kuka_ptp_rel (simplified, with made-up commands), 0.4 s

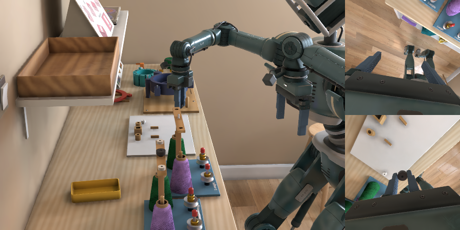R joints 103 65 -101 107 -85 89 -90, 435 -317 154, 1 -1 -100, -74 -67 0, 24. L joints 127 71 -92 125 -61 109 -121, 307 286 301, 0 0 -100, 0 -100 0, 110. Torso joints 338. Base. Camera 964 1445 830, -25 -90 -36, -96 27 0

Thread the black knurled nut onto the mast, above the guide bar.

R: PTP_REL {A1 3.41, A2 -14.14, A3 2.81, A4 -6.49, A5 5.90, A6 3.46, A7 -8.38}
R: GRIP(18.4)
